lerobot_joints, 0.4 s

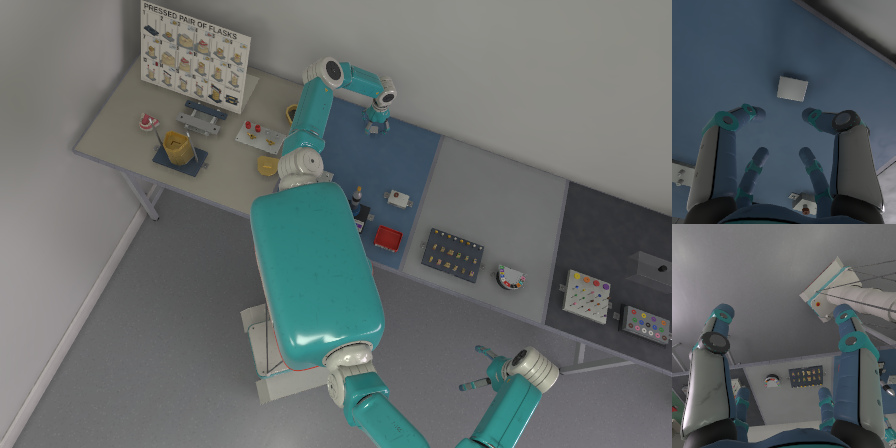R joints -16 134 31 112 -47 82 122, 338 -364 1282, 0 0 -100, 0 100 0, 126, tips 0 -73 123, 72 0 123, 0 72 123, -72 0 123. L joints 60 81 -95 73 -73 54 34, 418 589 931, 0 -1 -100, 82 57 0, 56, tips 0 35 123, 35 0 123, 0 -35 123, -35 0 123. Torso joints 583. Base. Camera -147 -316 2419, 19 34 -92, 96 -28 10
{"right_j1.pos": -16.1, "right_j2.pos": 134.1, "right_j3.pos": 30.8, "right_j4.pos": 111.9, "right_j5.pos": -47.0, "right_j6.pos": 81.9, "right_j7.pos": 122.3, "right_grip.pos": 100, "right_thumb_x.pos": 0.0, "right_thumb_y.pos": -72.6, "right_thumb_z.pos": 123.2, "right_index_x.pos": 72.4, "right_index_y.pos": 0.0, "right_index_z.pos": 123.3, "right_middle_x.pos": 0.0, "right_middle_y.pos": 72.4, "right_middle_z.pos": 123.3, "right_ring_x.pos": -72.4, "right_ring_y.pos": 0.0, "right_ring_z.pos": 123.3, "left_j1.pos": 59.6, "left_j2.pos": 80.7, "left_j3.pos": -94.5, "left_j4.pos": 72.8, "left_j5.pos": -72.8, "left_j6.pos": 54.1, "left_j7.pos": 33.7, "left_grip.pos": 44, "left_thumb_x.pos": 0.0, "left_thumb_y.pos": 34.6, "left_thumb_z.pos": 122.9, "left_index_x.pos": 34.9, "left_index_y.pos": 0.0, "left_index_z.pos": 123.0, "left_middle_x.pos": 0.0, "left_middle_y.pos": -34.6, "left_middle_z.pos": 123.1, "left_ring_x.pos": -34.6, "left_ring_y.pos": 0.0, "left_ring_z.pos": 123.2, "t1.pos": 582.5, "forward.pos": 0.0, "left.pos": 0.0, "turn_left.pos": 0.0}

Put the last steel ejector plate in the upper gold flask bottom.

{"right_j1.pos": -16.3, "right_j2.pos": 134.1, "right_j3.pos": 30.7, "right_j4.pos": 112.1, "right_j5.pos": -47.2, "right_j6.pos": 81.5, "right_j7.pos": 122.4, "right_grip.pos": 100, "right_thumb_x.pos": 0.0, "right_thumb_y.pos": -72.5, "right_thumb_z.pos": 123.2, "right_index_x.pos": 72.3, "right_index_y.pos": 0.0, "right_index_z.pos": 123.3, "right_middle_x.pos": 0.0, "right_middle_y.pos": 72.3, "right_middle_z.pos": 123.3, "right_ring_x.pos": -72.3, "right_ring_y.pos": 0.0, "right_ring_z.pos": 123.3, "left_j1.pos": 58.9, "left_j2.pos": 73.8, "left_j3.pos": -95.7, "left_j4.pos": 57.4, "left_j5.pos": -65.4, "left_j6.pos": 55.7, "left_j7.pos": 56.0, "left_grip.pos": 45, "left_thumb_x.pos": 0.0, "left_thumb_y.pos": 35.2, "left_thumb_z.pos": 122.9, "left_index_x.pos": 35.2, "left_index_y.pos": 0.0, "left_index_z.pos": 123.1, "left_middle_x.pos": 0.0, "left_middle_y.pos": -34.9, "left_middle_z.pos": 123.2, "left_ring_x.pos": -34.2, "left_ring_y.pos": 0.0, "left_ring_z.pos": 123.4, "t1.pos": 584.5, "forward.pos": 0.0, "left.pos": 0.0, "turn_left.pos": 0.0}
